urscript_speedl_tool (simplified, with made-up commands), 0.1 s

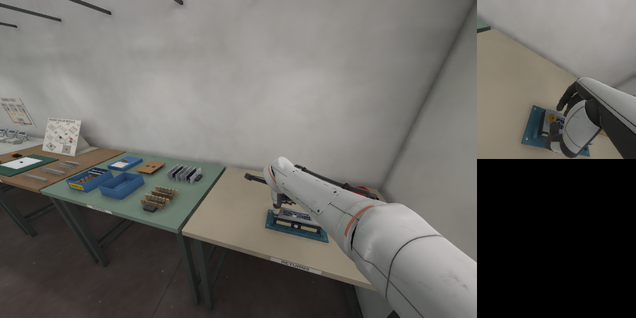R 177 492 516, 2 100 4, 51 -4 86, 17, tips 24 39 155, 24 94 157, 9 61 105, -14 57 94, -30 56 85. Base. Camera 576, 0 45 89, 100 0 0

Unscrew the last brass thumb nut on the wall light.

speedl(in_tool([0.003, 0.009, 0.062, 0.00, 0.00, 0.00]), a=5)
rq_move(226)
set_thumb([0.000, 0.010, 0.000])
set_index([0.004, -0.010, 0.001])
set_middle([0.000, 0.000, 0.000])
set_ring([0.000, 0.000, 0.000])
set_little([0.000, 0.000, 0.000])
set_base([0.000, 0.000, 0.00])
